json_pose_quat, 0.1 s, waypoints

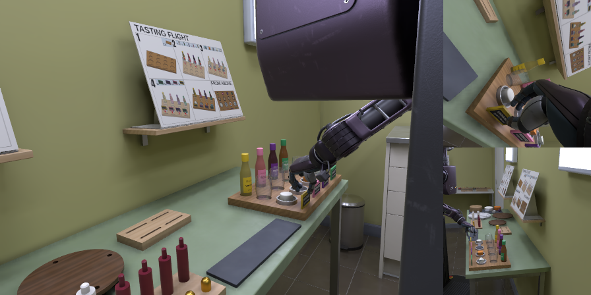R 396 -278 925, 25 -37 -90, 94 30 14, 19, tips 12 23 105, 20 54 106, 5 55 105, -8 34 49, -18 34 45. Base. Camera -141 263 1178, 86 -47 -18, -49 -87 -4
{"arm": {"position": [0.396, -0.278, 0.925], "rotation": [0.214, 0.585, 0.779, -0.074], "gripper": 0.019, "thumb": [0.012, 0.023, 0.105], "index": [0.020, 0.054, 0.106], "middle": [0.005, 0.055, 0.105], "ring": [-0.008, 0.034, 0.049], "little": [-0.018, 0.034, 0.045]}, "base": [0.000, 0.000, 0.000]}

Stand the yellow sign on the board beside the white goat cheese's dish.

{"arm": {"position": [0.393, -0.273, 0.966], "rotation": [0.221, 0.585, 0.776, -0.078], "gripper": 0.018, "thumb": [0.013, 0.024, 0.105], "index": [0.019, 0.055, 0.106], "middle": [0.005, 0.054, 0.105], "ring": [-0.008, 0.033, 0.051], "little": [-0.017, 0.033, 0.049]}}
